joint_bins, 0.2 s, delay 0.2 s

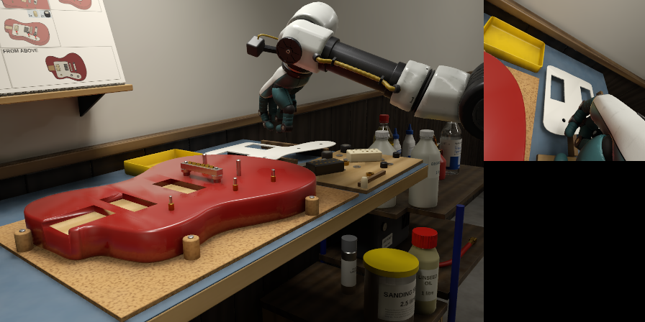R joints 22 21 91 -2 -83 37, 524 -427 93, 0 0 -100, 76 -65 0, 12, tips 18 28 107, 17 66 108, 7 43 74, -10 40 66, -21 39 59. Torso joints 442. Base. Camera 221 414 258, 40 -89 -24, -91 -40 -4

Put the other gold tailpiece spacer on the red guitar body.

106 152 137 145 137 147 31 128 128 128 128 128 128 128 128 128 128 128 128 128 128 128 128 128 128 128
